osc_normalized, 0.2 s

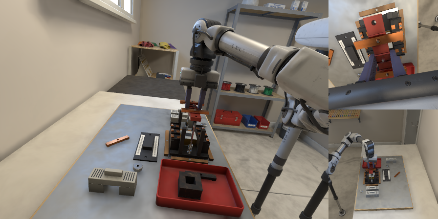R 614 19 172, 0 0 -100, -100 -1 0, 30. Base. Camera 706 539 364, 0 -93 -38, -99 -5 10

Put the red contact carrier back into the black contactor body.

[-0.002, 0.006, -0.030, 0.000, 0.000, 0.000, 0.68, 0.000, 0.000, 0.000]
